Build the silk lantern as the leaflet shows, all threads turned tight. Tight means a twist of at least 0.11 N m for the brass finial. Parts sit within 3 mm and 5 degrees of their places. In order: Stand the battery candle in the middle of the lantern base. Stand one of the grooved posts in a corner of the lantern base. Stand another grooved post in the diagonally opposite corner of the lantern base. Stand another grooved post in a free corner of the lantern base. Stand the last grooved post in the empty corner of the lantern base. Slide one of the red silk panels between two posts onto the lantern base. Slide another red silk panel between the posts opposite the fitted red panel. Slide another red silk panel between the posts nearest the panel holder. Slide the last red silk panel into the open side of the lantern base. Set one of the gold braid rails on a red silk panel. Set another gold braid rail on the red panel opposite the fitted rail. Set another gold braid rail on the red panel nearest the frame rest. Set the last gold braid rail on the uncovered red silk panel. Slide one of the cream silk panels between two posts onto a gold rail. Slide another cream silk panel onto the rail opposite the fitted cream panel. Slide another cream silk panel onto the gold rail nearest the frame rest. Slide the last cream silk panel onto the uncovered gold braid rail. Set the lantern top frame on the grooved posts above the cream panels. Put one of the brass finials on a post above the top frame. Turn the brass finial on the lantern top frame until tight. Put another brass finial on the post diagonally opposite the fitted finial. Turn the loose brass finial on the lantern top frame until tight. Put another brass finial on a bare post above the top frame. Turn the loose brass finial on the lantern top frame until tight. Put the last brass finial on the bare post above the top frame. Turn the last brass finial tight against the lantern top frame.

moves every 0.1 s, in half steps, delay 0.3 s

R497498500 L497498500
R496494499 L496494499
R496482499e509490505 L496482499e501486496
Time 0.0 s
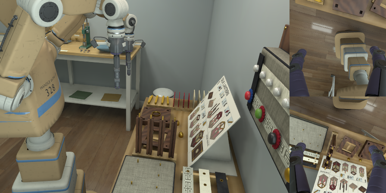C526 R475577450500600500487500599126t500426646i500574647e427514418 L479598540500600500513500401126t500575646i500426647e425526560

R496466499e515476505 L496464499e500468494
R497452500e512464510 L497450500e499454492
R498442499e503460521 L497442500e498452487
R497444500e500458518 L497444500e499454489
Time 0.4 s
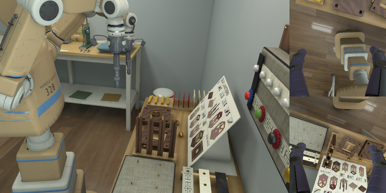C526 R475573450500600500487500599126t500426646i500574647e427512418 L478595540500600500513500401126t500575646i500426647e424523559

R497448500e501456511 L497448500e501454490
R496454499e503458505 L497454497e501456493
R497454497e503458505 L497454497e501456493
R497456497e503460505 L497454500e501458496
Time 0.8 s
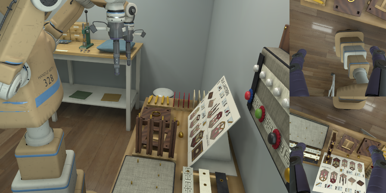C526 R475562450500600500487500599126t500426646i500574647e427502421 L478584540500600500513500401126t500575646i500426647e423512558

R497456500e503460505 L497454500e501458496
R497462500e507462498 L497462500e503460497
R497472500e512468489 L496474499e504466501
hold
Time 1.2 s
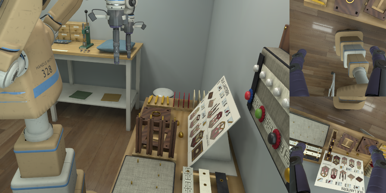C526 R475553450500600500487500599126t500426646i500574647e427493421 L479574540500600500513500401126t500575646i500426647e423503557

L496496499
hold
L497494500
hold
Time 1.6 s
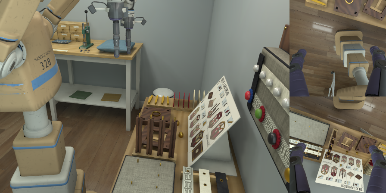C526 R475550450500600500487500599126t500426646i500574647e428489419 L478572540500600500513500401126t500575646i500426647e423498558

B501499500
B506496501
B515490503
B525483505
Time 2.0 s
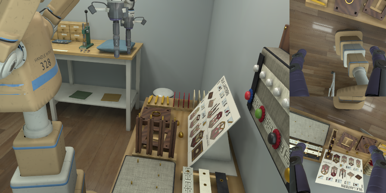C526 R475550450500600500487500599126t500426646i500574647e428489419 L478571540500600500513500401126t500575646i500426647e423498558

B532479507
B534477507
B532478507
B528481506
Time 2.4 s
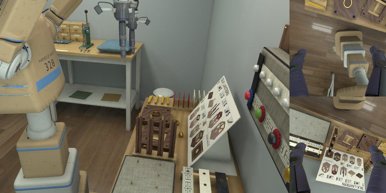C526 R485550447500600500486500599126t500426646i500574647e439489416 L487571537500600500514500401126t500575646i500426647e432498553

B519487504
B509494501
hold
hold
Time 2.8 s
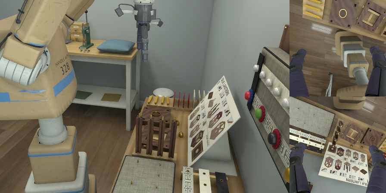C526 R499550441500600500484500599126t500426646i500574647e452488410 L499571532500600500516500401126t500575646i500426647e442498549

hold
hold
hold
hold
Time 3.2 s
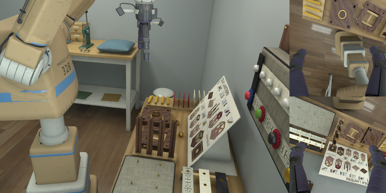C526 R498549442500600500484500599126t500426646i500574647e452488410 L499571532500600500516500401126t500575646i500426647e443498548

hold
hold
R497500497
R502504486
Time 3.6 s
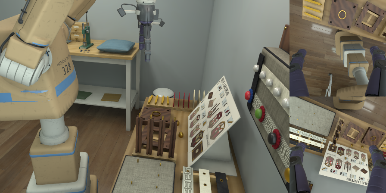C526 R499550442500600500484500599126t500426646i500574647e453489410 L500571532500600500516500401126t500575646i500426647e443498548

R509512465497502500500
R517520441497504500500
R520534415496506502500
R523548393494508500500
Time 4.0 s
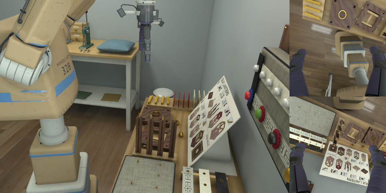C526 R500551439500600499485501599126t500426646i500574647e454489407 L499571532500600500516500401126t500575646i500426647e443498548

R519564377494508500500 L497498497
R512578369494506500500
R501592364493504502500
R487602371495502503500
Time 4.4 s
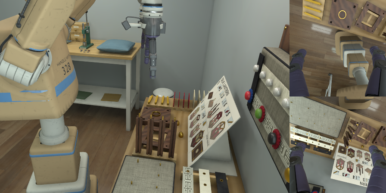C526 R505561418499600496490503599126t500426646i500574647e458492391 L500571532500600500516500401126t500575646i500426647e443498548

R474610383
R462614399e497582390
R451610419501500498500
R445606435504498498500
